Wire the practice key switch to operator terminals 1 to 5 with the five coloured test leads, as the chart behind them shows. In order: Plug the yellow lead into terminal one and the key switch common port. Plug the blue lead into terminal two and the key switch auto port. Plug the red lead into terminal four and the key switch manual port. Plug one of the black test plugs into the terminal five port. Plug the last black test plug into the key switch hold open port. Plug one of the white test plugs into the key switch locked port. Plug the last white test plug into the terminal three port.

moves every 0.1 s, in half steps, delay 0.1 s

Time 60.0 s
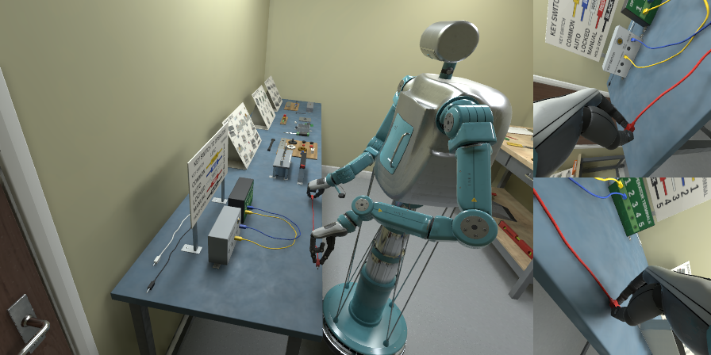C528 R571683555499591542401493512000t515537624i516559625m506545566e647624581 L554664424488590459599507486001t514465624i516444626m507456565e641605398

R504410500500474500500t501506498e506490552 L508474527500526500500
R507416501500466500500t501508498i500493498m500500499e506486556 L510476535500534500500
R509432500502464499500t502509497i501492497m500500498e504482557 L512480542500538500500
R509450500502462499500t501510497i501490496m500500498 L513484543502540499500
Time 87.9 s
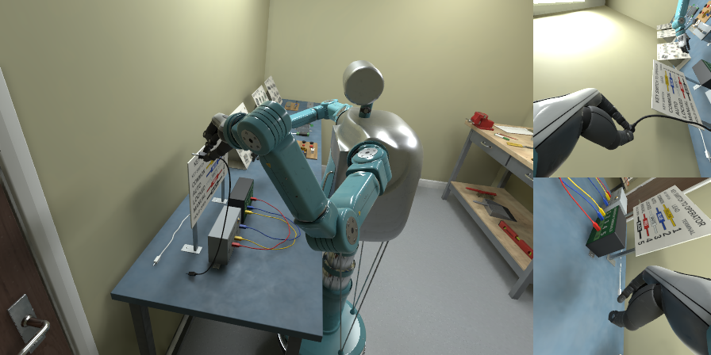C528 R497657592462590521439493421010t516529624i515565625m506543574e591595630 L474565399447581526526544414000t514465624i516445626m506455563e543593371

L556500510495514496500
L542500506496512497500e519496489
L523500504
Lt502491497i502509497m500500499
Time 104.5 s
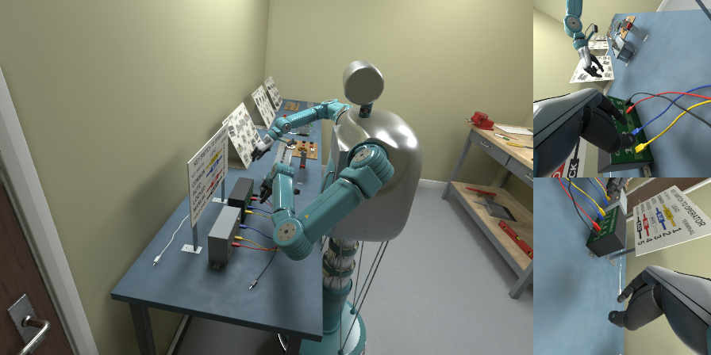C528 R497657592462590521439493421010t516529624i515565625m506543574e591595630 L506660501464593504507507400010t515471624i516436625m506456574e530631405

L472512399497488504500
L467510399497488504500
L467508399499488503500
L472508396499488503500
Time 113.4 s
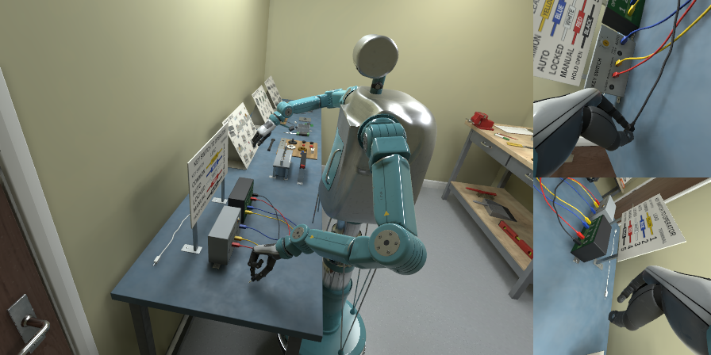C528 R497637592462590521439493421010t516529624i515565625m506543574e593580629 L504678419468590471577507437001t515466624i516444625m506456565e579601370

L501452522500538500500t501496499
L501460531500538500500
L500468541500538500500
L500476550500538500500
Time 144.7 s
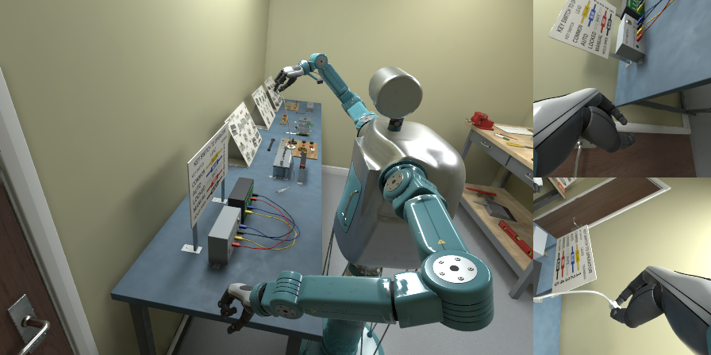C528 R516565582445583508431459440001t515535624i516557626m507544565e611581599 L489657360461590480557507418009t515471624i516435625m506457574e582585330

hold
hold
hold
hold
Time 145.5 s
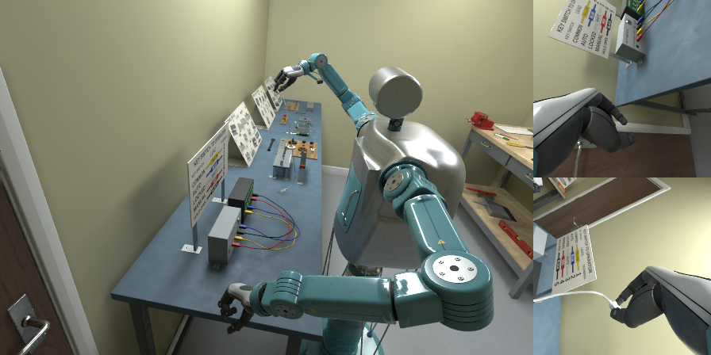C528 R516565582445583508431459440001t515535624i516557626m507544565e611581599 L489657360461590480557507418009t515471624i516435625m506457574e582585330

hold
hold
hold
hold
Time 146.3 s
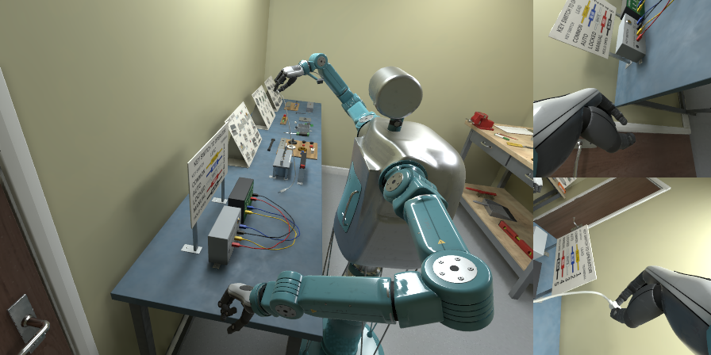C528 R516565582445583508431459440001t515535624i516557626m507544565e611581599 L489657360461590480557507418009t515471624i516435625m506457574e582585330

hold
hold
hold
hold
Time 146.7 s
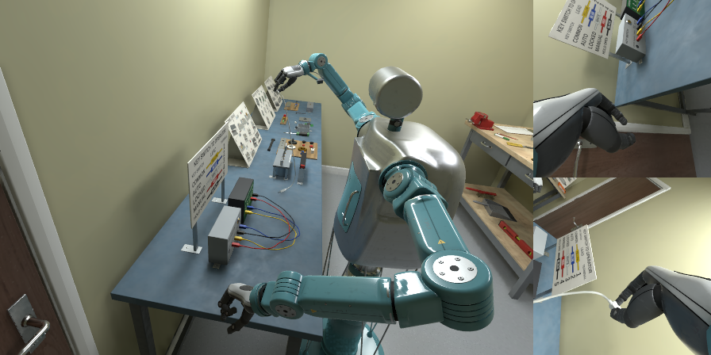C528 R516565582445583508431459440001t515535624i516557626m507544565e611581599 L489657360461590480557507418009t515471624i516435625m506457574e582585330

hold
hold
Rt502505499i500495498
hold
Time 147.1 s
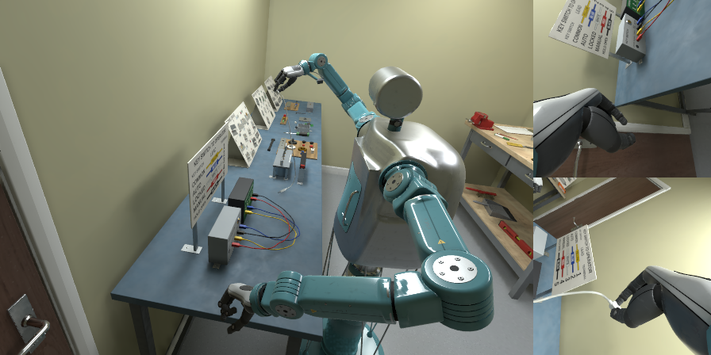C528 R516565582445583508431459440001t515535624i516557626m507544565e611581599 L489657360461590480557507418009t515471624i516435625m506457574e582585330

hold
hold
hold
hold
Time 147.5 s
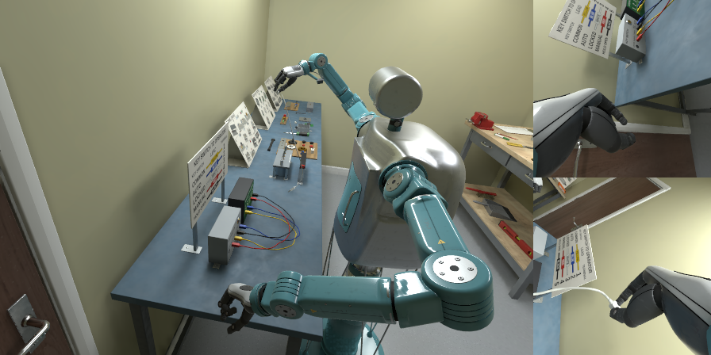C528 R516565582445583508431459440001t516534624i516556625m507544565e611581599 L489657360461590480557507418009t515471624i516435625m506457574e582585330

hold
hold
hold
hold
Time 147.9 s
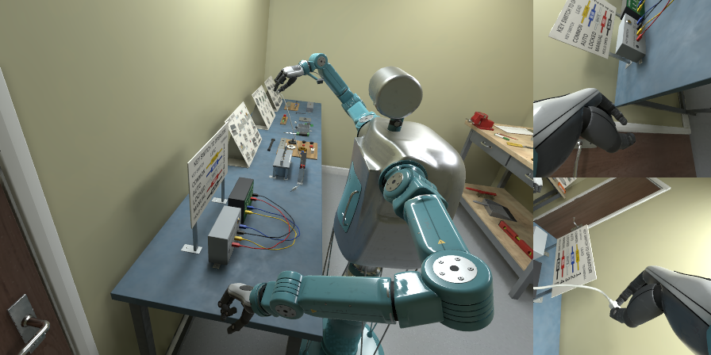C528 R516565582445583508431459440001t516534624i516556625m507544565e611581599 L489657360461590480557507418009t515471624i516435625m506457574e582585330

hold
hold
hold
hold
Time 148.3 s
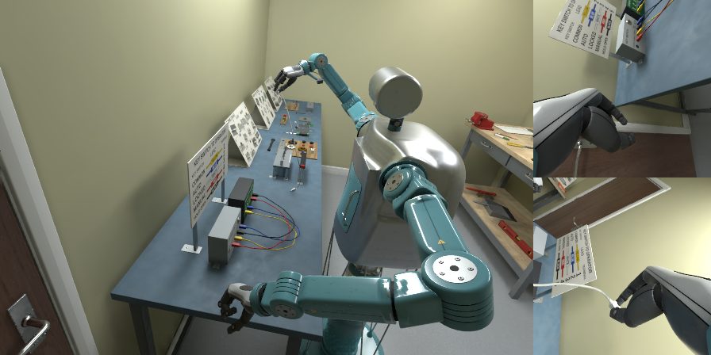C528 R516565582445583508431459440001t516534624i516556625m507544565e611581599 L489657360461590480557507418009t515471624i516435625m506457574e582585330

hold
hold
hold
hold
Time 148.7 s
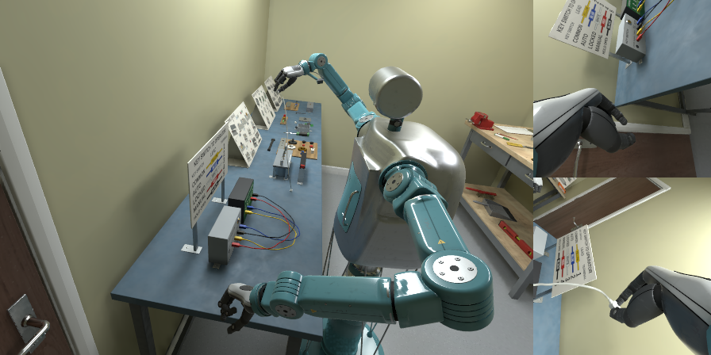C528 R516565582445583508431459440001t516534624i516556625m507544565e611581599 L489657360461590480557507418009t515471624i516435625m506457574e582585330

hold
hold
Rt500505499
hold
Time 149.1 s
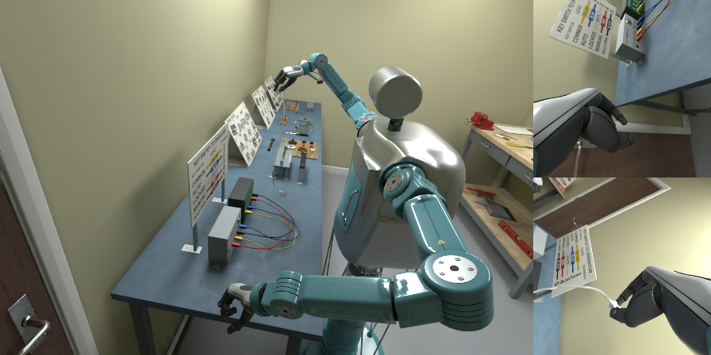C528 R516565582445583508431459440001t516534624i516556625m507544565e611581599 L489657360461590480557507418009t515471624i516435625m506457574e582585330

hold
hold
hold
hold
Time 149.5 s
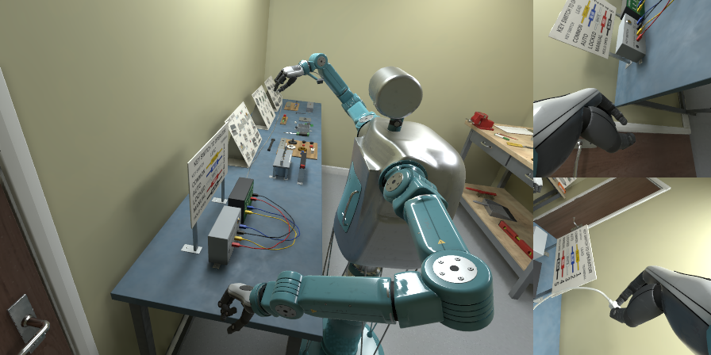C528 R516565582445583508431459440001t516534624i516556625m507544565e611581599 L489657360461590480557507418009t515471624i516435625m506457574e582585330

hold
hold
hold
hold
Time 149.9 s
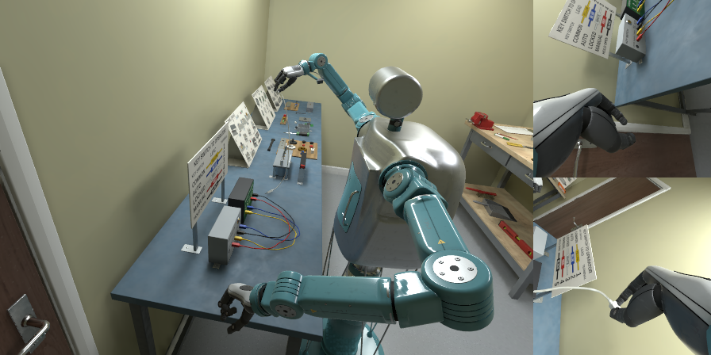C528 R516565582445583508431459440001t516534624i516556625m507544565e611581599 L489657360461590480557507418009t515471624i516435625m506457574e582585330

hold
hold
hold
hold
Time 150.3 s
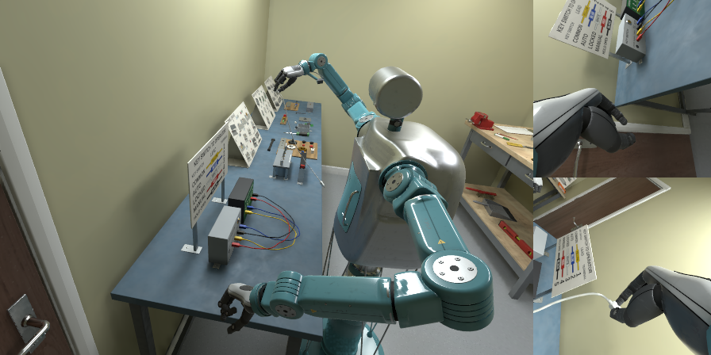C528 R516565582445583508431459440001t515534624i516556625m507544565e611581599 L489657360461590480557507418009t515471624i516435625m506457574e582585330

R499508478502496499500
R496516452505492497500
R492526424507488496500
R490532403509484495500
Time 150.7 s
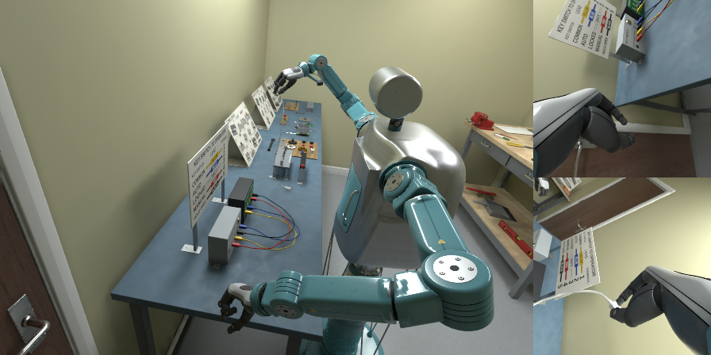C528 R515567575445583508433462437001t515534624i516556625m507544565e610581599 L489657360461590480557507418009t515471624i516435625m506457574e582585330

R489538385510482492500
R489540373510480492500t500507497i501494498
R489542369510478494500t500509497i501493498m500500499
R489542369512478493500t500510497i501492498m500501498
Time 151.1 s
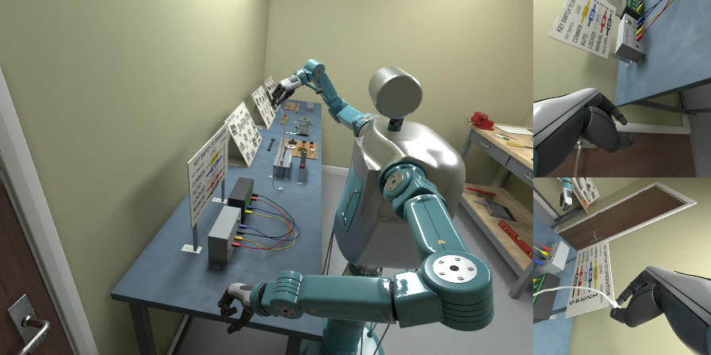C528 R513575551448585507440469426001t515535624i516556625m507544565e596588598 L489657360461590480557507418009t515471624i516435625m506457574e582585330

R488542372511478491500t501510497i502490497
R487542370510478492500t501511497i502488496
R488546372510478492500t501507498i501492497
R488548372512478493500t501504499i500495498
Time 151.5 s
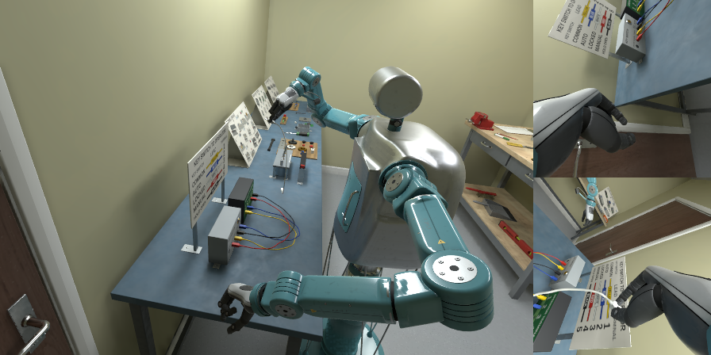C528 R511584524452588506451479415000t514536624i516556626m507545563e574592591 L489657360461590480557507418009t515471624i516435625m506457574e582585330

R489554373512478493500m500499501
R488560376510478494500t501506498i501494498
R488568383510478492500t501508498i501492498
R488576388508480493500t502509497i502491497m500501499
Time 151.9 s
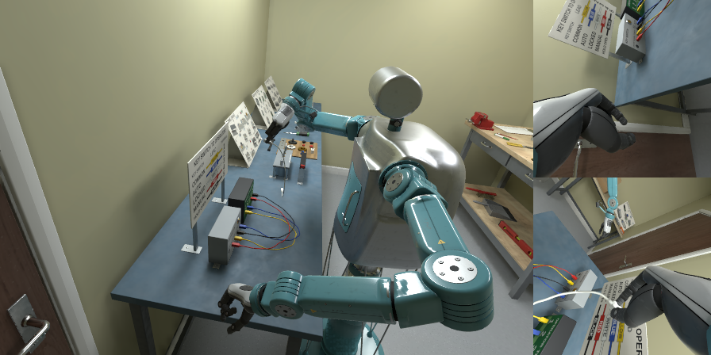C528 R508596498456589507464489407000t515535624i516557626m507544564e555595576 L489657360461590480557507418009t515471624i516435625m506457574e582585330

R488584392505484497500t502510497i502489497
R488588397502490499500t502511496i502488495
R488594404500492500500t502512496
R488600408498492501500
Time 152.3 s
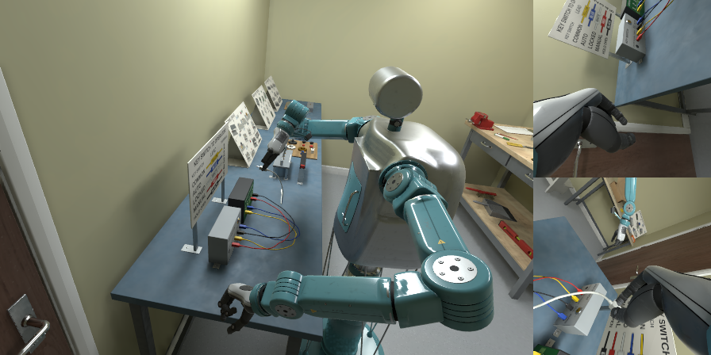C528 R506613476458590506473494404000t515535624i516556625m507545563e545602561 L489657360461590480557507418009t515471624i516435625m506457574e582585330

R487608415498492501500
R488612420498494501500
R487612423498494501500
R487612423498494501500
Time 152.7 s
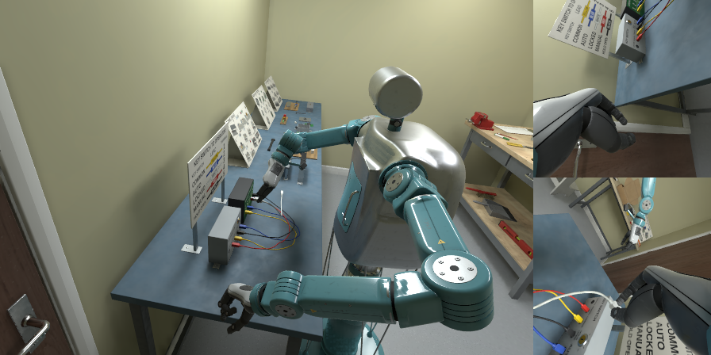C528 R504635458457590504478494403000t515535624i516556625m507545563e543614548 L489657360461590480557507418009t515471624i516435625m506457574e582585330

R484612426498492501500e510546444
R484610434498494501500e511540446
R476602452498496501500
R468594467498496501500
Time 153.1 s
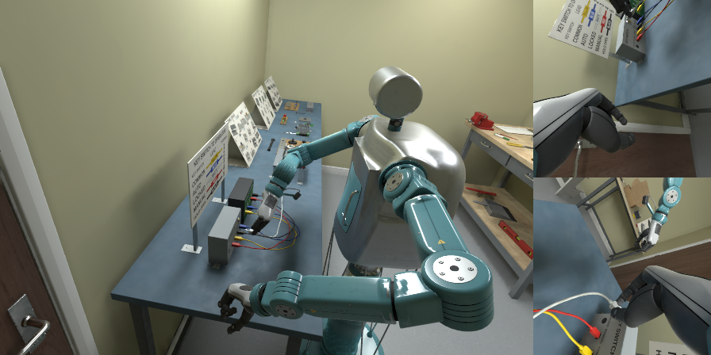C528 R501658443457590502483493402000t515535624i516556625m507545563e545623536 L489657360461590480557507418009t515471624i516435625m506457574e582585330

R464578485
R465564499
R471546505
R478532505
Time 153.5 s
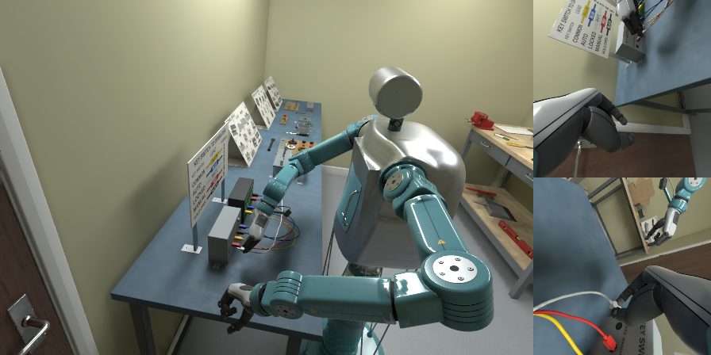C528 R494673440457590501484493401000t515535624i516556625m507545563e547628529 L489657360461590480557507418009t515471624i516435625m506457574e582585330

R489516504t502510497i502491497
Rt501506498i501495498
Rt501505499i500496499
R500500500m500499501
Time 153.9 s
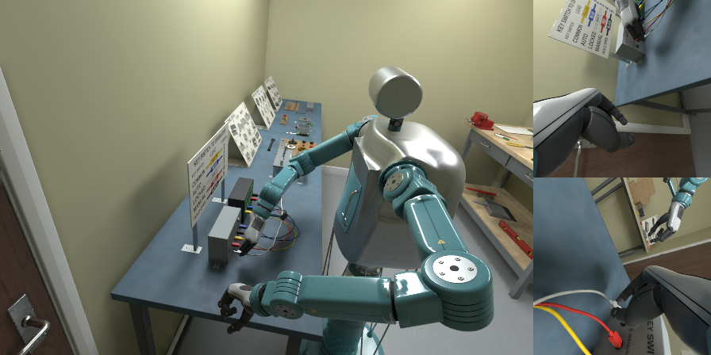C528 R492676440457590500484493402001t515535624i516557625m507545563e547629528 L489657360461590480557507418009t515471624i516435625m506457574e582585330

hold
Ri501494498m500499502
hold
R496500500500502496500
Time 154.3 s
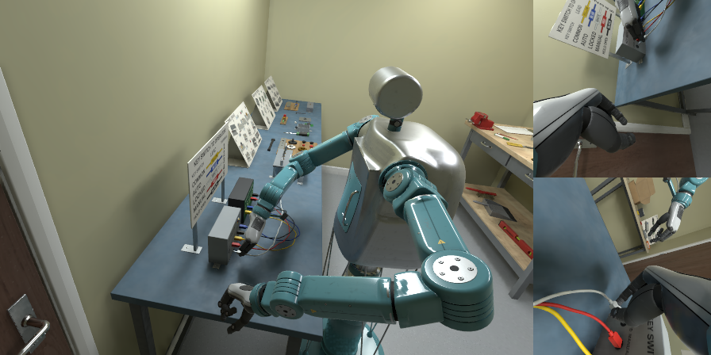C528 R492676440457590500484493402001t515535624i516557625m507544565e547629528 L489657360461590480557507418009t515471624i516435625m506457574e582585330

R491500500499504489500
R489500501497506486500
R488500502498506488500
R488500502
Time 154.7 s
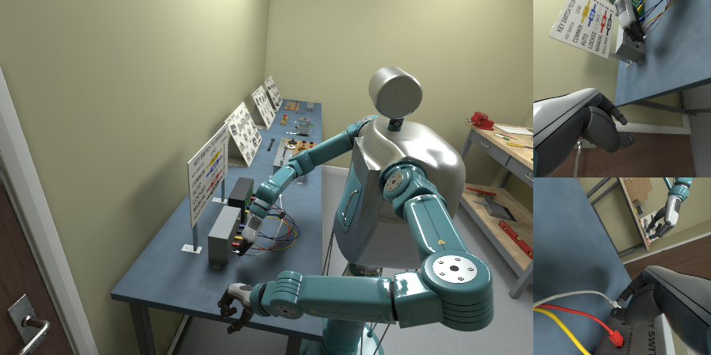C528 R491676441463593500480493402001t515535624i516557625m507544565e546628527 L489657360461590480557507418009t515471624i516435625m506457574e582585330

R489500501501500497500
R492500502
R492500502
R492500502
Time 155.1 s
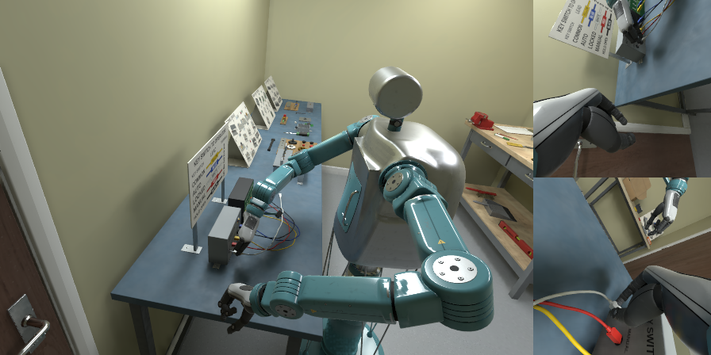C528 R489676441465594501480493402001t515535624i516557625m507544565e545626525 L489657360461590480557507418009t515471624i516435625m506457574e582585330

R494500501
R496500500
hold
hold
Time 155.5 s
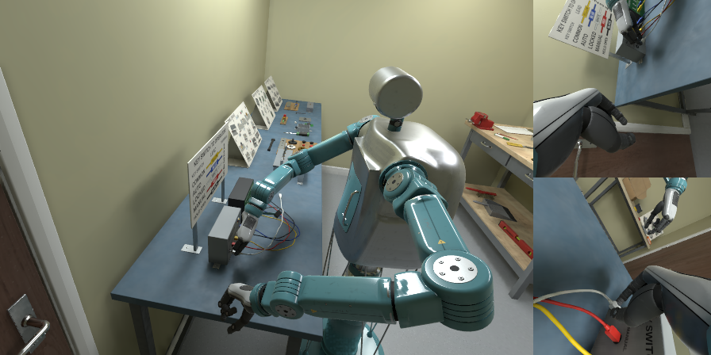C528 R488676441465594501480493402001t515535624i516557625m507544565e545626525 L489657360461590480557507418009t515471624i516435625m506457574e582585330

hold
R496500500499502498500t501509497i501492497
R494500501t501514495i502487495m500500499
R490500503499502498500t502518493i503483493
R489500504t502520492i504480492m500501498
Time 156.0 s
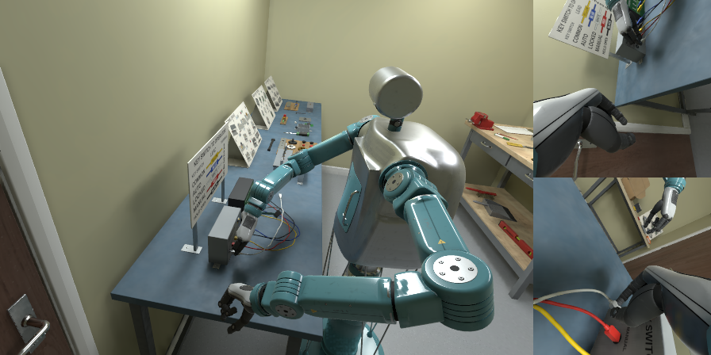C528 R487676441466594501479493402000t516535624i516556625m507544565e545626525 L489657360461590480557507418009t515471624i516435625m506457574e582585330

R488500502500502500500t502522491i504478491
R489500504t502524489i505475488
Rt503525488i505474487
R495500503
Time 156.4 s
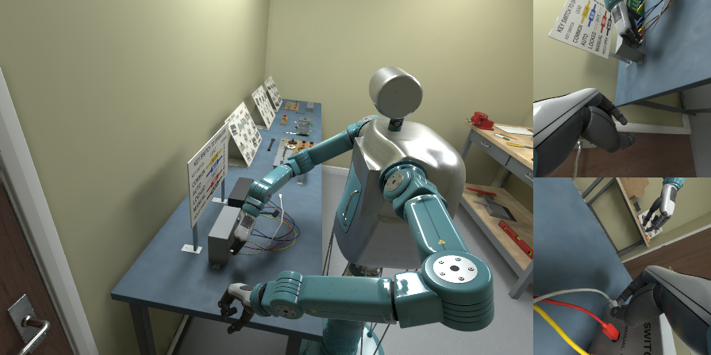C528 R486676441467594501478493403000t516536624i516556625m507545563e545625524 L489657360461590480557507418009t515471624i516435625m506457574e582585330

hold
hold
R492500502t504533483i506467480
R489502504501500502500t504535481i507465478
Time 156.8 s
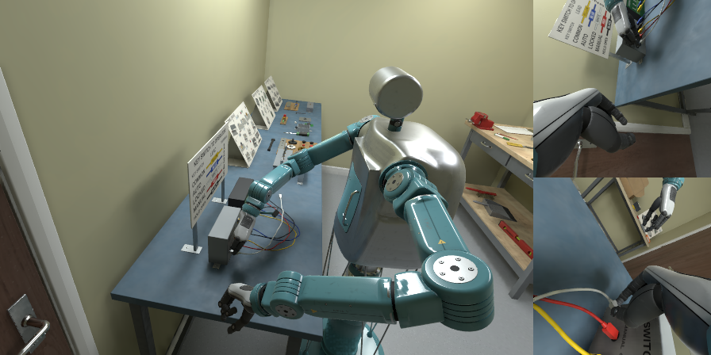C528 R486676441467594501478493403000t516536623i517556625m507545563e545625524 L489657360461590480557507418009t515471624i516435625m506457574e582585330

R485502506502500503500i507465478
R486502508t504536481
R484502509500500504500
R484504509
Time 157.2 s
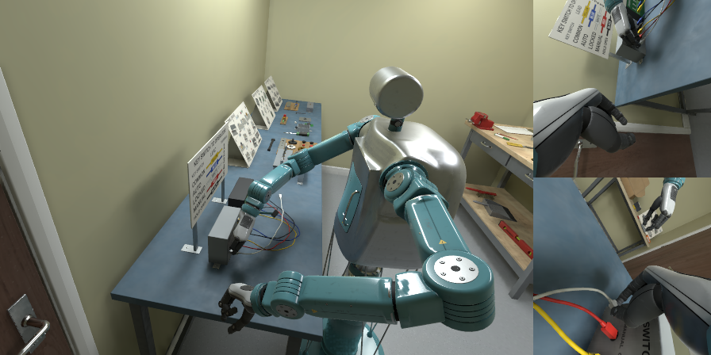C528 R485676441466594501479493403000t516536623i517555625m507545563e545625524 L489657360461590480557507418009t515471624i516435625m506457574e582585330

R485504510
R485502510
R489500509
R486500508
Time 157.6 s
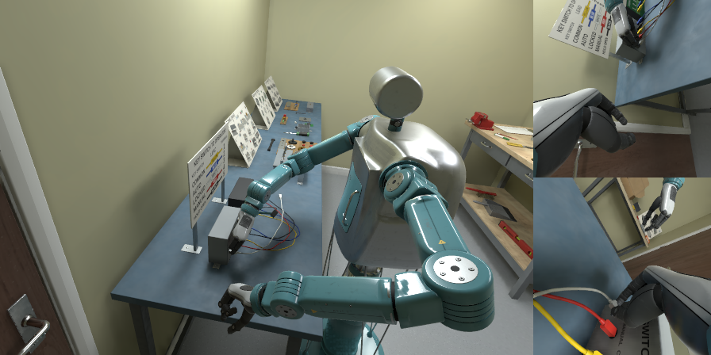C528 R484676442465594500479492402000t516537623i517555625m507545563e545625524 L489657360461590480557507418009t515471624i516435625m506457574e582585330

R485500506
R485500506
R485502506
R485504506
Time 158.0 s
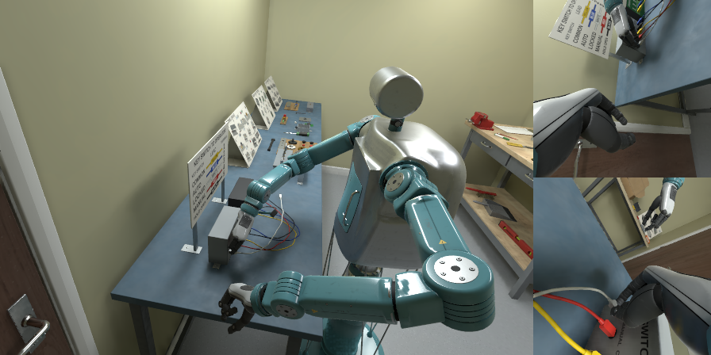C528 R484676442465594500479493402000t516536623i517555625m507545563e545625524 L489657360461590480557507418009t515471624i516435625m506457574e582585330

R483504507
R484502509
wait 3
R490502506t501519492i503481491
R494502506t500499500i500499500
R497504502i500501500
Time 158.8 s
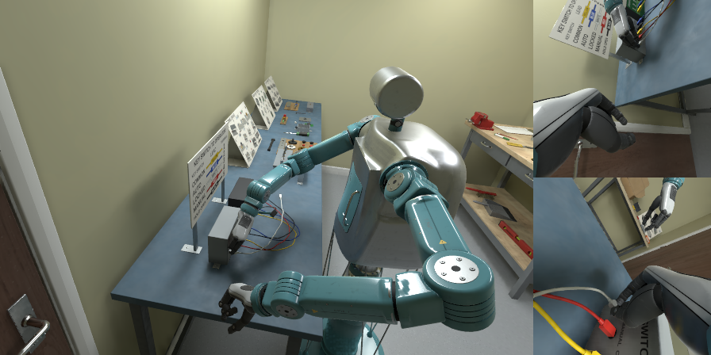C528 R484676442465594500479493402000t517536623i517555625m507545563e545625523 L489657360461590480557507418009t515471624i516435625m506457574e582585330

R500504500t500498500i499501500
Rt500498500i500501499
Rt500498500i500502500
R504494500t499495500i499506499m500498503
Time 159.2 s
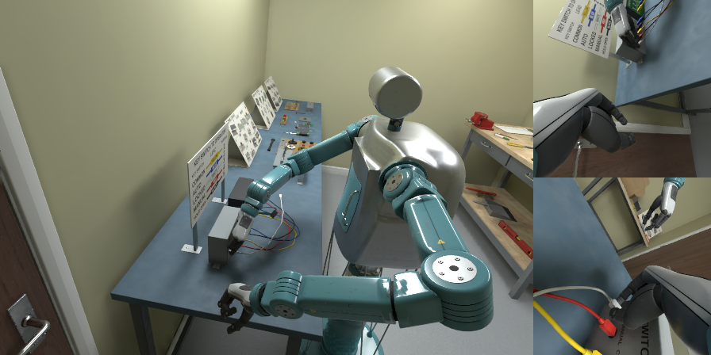C528 R484676442464593501479493403003t517534623i517558625m507545563e545625524 L489657360461590480557507418009t515471624i516435625m506457574e582585330

R506486499t499496501i499506500m500499504
R511474499i499504500m499499508
R515466498t499499501
R522460499m500501504
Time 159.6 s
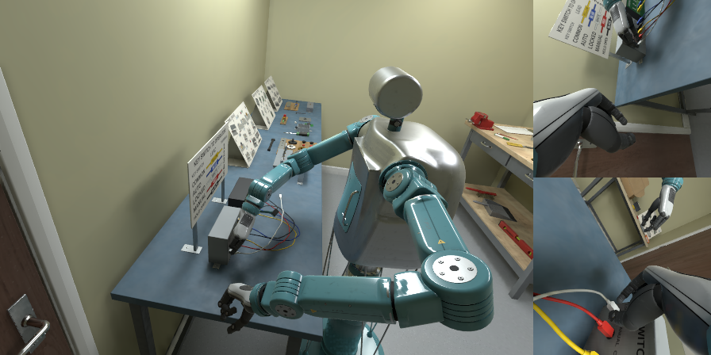C528 R485674442464593501479493403010t516529624i516564625m507544568e545625525 L489657360461590480557507418009t515471624i516435625m506457574e582585330

R528458501m500500502
R537454500502502499500m500500502
R546454504502506499500
R548460533501510502500m500500502
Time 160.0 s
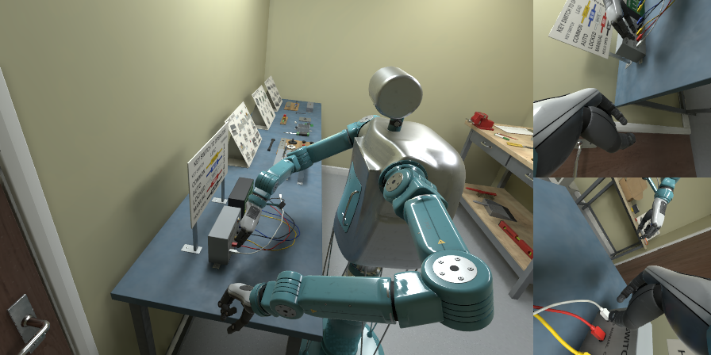C528 R491665442464593501478493403010t515529625i516564625m506543572e544624529 L489657360461590480557507418009t515471624i516435625m506457574e582585330

R543472570501512502500
R531490597501512502500
R520504606501510502500
R515512609503510501500
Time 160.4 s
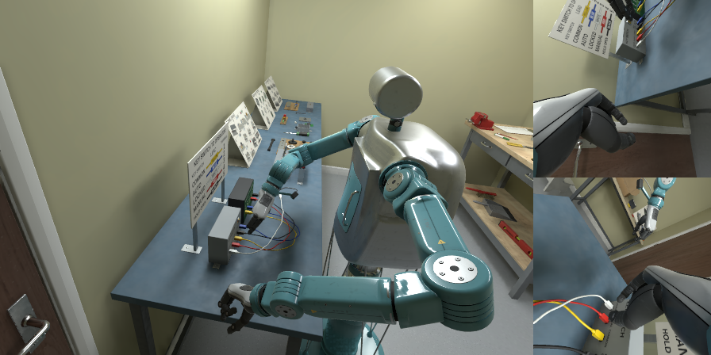C528 R500658454463593504471493405010t515529625i516564625m506543574e547625542 L489657360461590480557507418009t515471624i516435625m506457574e582585330

R513512610503510501500e542492593
R513512610501510502500
R513512610501508502500
R513512610503508501500
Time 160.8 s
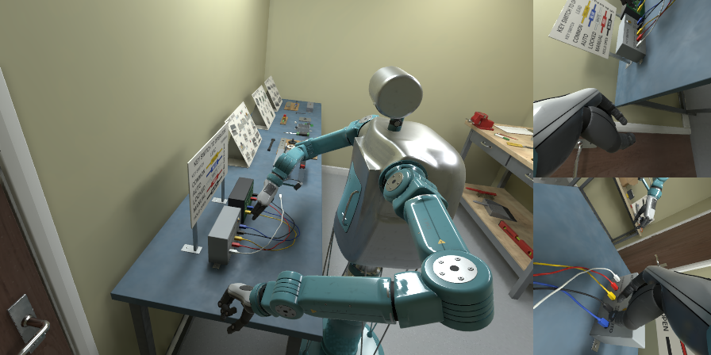C528 R502661476462592508464493407010t515529625i516564625m506543574e557625561 L489657360461590480557507418009t515471624i516435625m506457574e582585330

R513510610503510501500
R513510610501510502500
R513512610501510502500
R512510608501510502500
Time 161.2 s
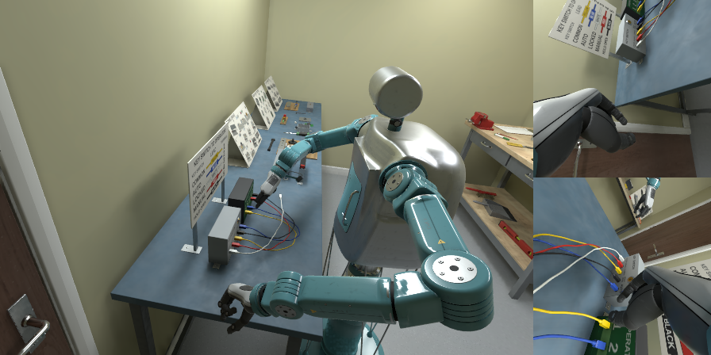C528 R505663499461592511458493409010t515529625i516564625m506543574e570621578 L489657360461590480557507418009t515471624i516435625m506457574e582585330

R512510608501510502500
R513510610501510502500
R514512607501510502500
R513512602503510501500
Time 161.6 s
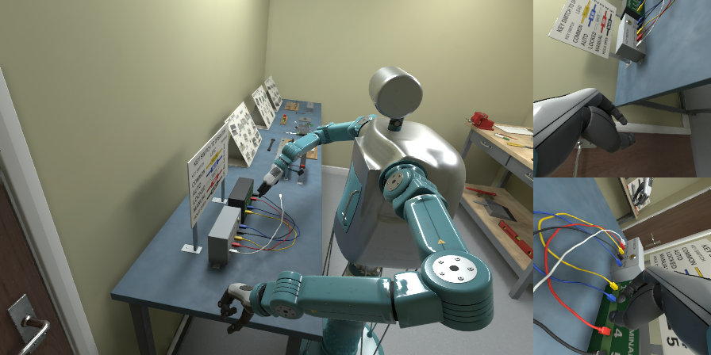C528 R508665522461591514452493412010t515529625i516564625m506543574e585613590 L489657360461590480557507418009t515471624i516435625m506457574e582585330

R509508595503508501500
R509508582501508502500
R508506569501506502500
R506506552500504500500
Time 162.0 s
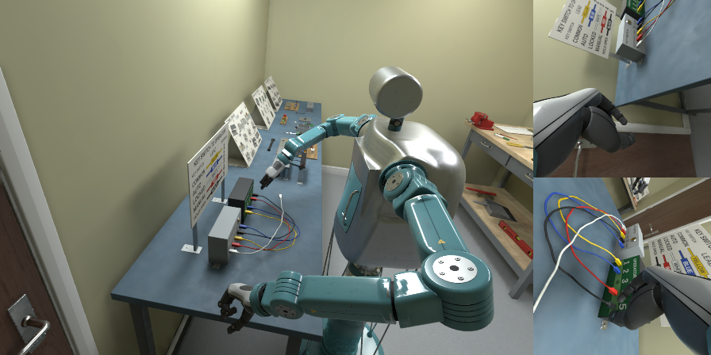C528 R510667542461590517447493416010t515529625i516564625m506543574e595604596 L489657360461590480557507418009t515471624i516435625m506457574e582585330

R503504537500504500500
R502502520
hold
R500500500
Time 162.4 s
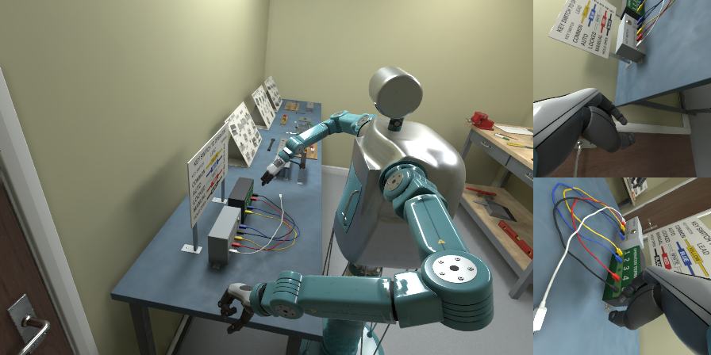C528 R511667550461590519445493417010t515529625i516564625m506543574e599601597 L489657360461590480557507418009t515471624i516435625m506457574e582585330

R500500500
hold
R500494500 L500496500
R500482500e502486499 L500482500e502484499
R500466500e505474497 L500464500e503470501
R500452500501500502500e507466496 L502450499e504460500
